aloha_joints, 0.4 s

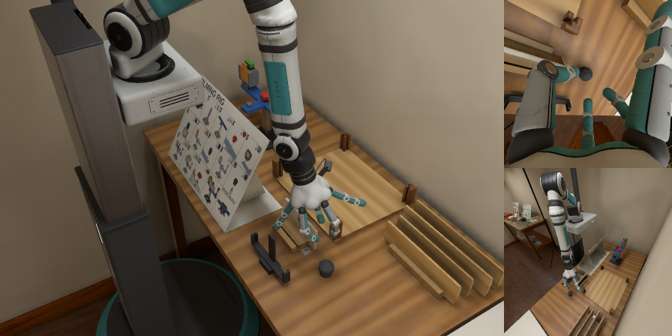R joints 58 50 122 -1 -12 61, 313 -409 129, 19 -30 -94, -49 -85 17, 54, tips 0 -35 147, 111 -36 131, 21 28 147, -20 28 147, -113 -37 129. Torso joints 876. Base. Camera -225 -1072 1024, 36 68 -64, 87 -49 -4
[1.018, 0.875, 2.124, -0.021, -0.215, 1.067, 0.34, 0.000, -0.035, 0.147, 0.111, -0.036, 0.131, 0.021, 0.028, 0.147, -0.020, 0.028, 0.147, -0.113, -0.037, 0.129, 0.876, 0.000, 0.000, 0.000]

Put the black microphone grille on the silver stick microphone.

[1.073, 0.940, 2.008, -0.007, -0.092, 1.132, 0.34, 0.000, -0.035, 0.147, 0.115, -0.037, 0.127, 0.021, 0.028, 0.147, -0.021, 0.028, 0.147, -0.112, -0.037, 0.130, 0.876, 0.000, 0.000, 0.000]
